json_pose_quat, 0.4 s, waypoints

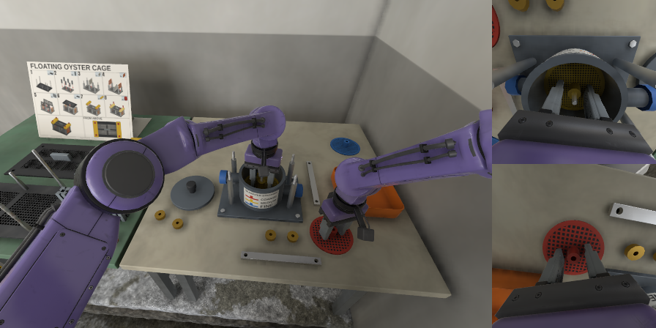R 454 -230 19, -1 0 -100, -28 96 1, 41. L 586 -41 67, 0 0 -100, 25 97 0, 40. Base. Camera 133 1 557, 74 1 -68, 1 -100 0
{"right": {"position": [0.454, -0.230, 0.019], "rotation": [0.003, 0.142, -0.990, -0.003], "gripper": 0.041}, "left": {"position": [0.586, -0.041, 0.067], "rotation": [0.001, 0.126, 0.992, -0.001], "gripper": 0.040}, "base": [0.000, 0.000, 0.000]}

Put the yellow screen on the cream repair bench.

{"right": {"position": [0.454, -0.231, 0.018], "rotation": [-0.001, 0.146, -0.989, 0.001]}, "left": {"rotation": [0.000, 0.126, 0.992, -0.001], "gripper": 0.000}}
